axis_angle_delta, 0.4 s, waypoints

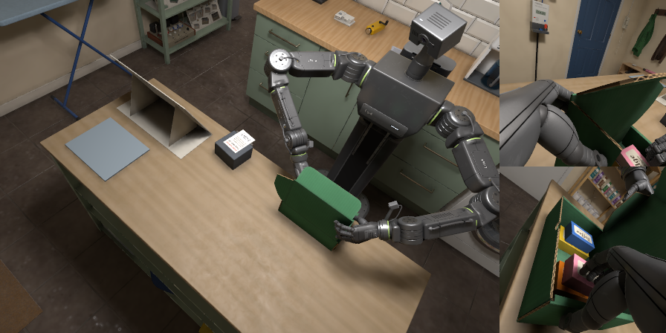R 488 -90 906, 12 12 -98, 40 90 16, 59, tips 13 4 105, 18 75 105, 3 75 105, -11 75 102, -23 77 91. L 591 95 1021, -17 -80 -57, -97 25 -6, 45, tips 11 2 104, 18 -57 106, 3 -55 106, -10 -56 102, -23 -75 92. Base. Camera 1200 66 1918, -51 -30 -81, -63 77 12

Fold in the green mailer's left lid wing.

right position: -0.1 -0.2 -0.6; rotation: -0.77 0.63 -0.09 1.2; gripper: 5.8; thumb: 0.0 0.0 0.0; index: 0.0 -0.1 0.0; middle: 0.0 -0.2 0.1; ring: 0.0 0.0 0.0; little: 0.0 0.1 0.0
left position: 0.2 0.0 0.2; rotation: -0.05 0.05 1.00 1.7; gripper: 2.3; thumb: 0.1 -1.2 0.1; index: 0.0 0.5 -0.2; middle: 0.0 0.3 -0.2; ring: 0.0 0.7 0.0; little: 0.0 0.0 0.0
base: 0.0 0.1 0.0
